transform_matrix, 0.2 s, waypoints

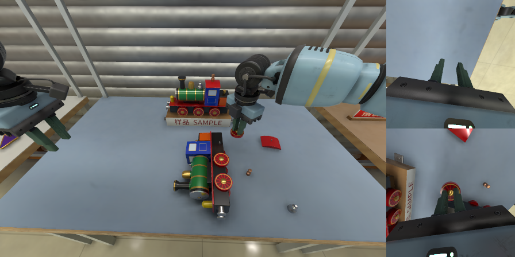R 592 -144 99, 0 -4 -100, -84 -54 2, 14. L 444 358 181, -1 0 -100, -100 5 1, 30. Base. Camera 224 3 444, 73 3 -69, 4 -100 0
right matrix: 0.545 -0.839 0.002 0.592 -0.838 -0.544 -0.037 -0.144 0.032 0.019 -0.999 0.099; gripper: 0.014
left matrix: -0.048 -0.999 -0.009 0.444 -0.999 0.048 0.005 0.358 -0.004 0.010 -1.000 0.181; gripper: 0.030
base: 0.000 0.000 0.000

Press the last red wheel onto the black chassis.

right matrix: 0.326 -0.945 0.000 0.574 -0.944 -0.325 -0.060 -0.114 0.056 0.019 -0.998 0.124; gripper: 0.000
left matrix: -0.048 -0.999 -0.009 0.444 -0.999 0.048 0.005 0.358 -0.004 0.009 -1.000 0.181
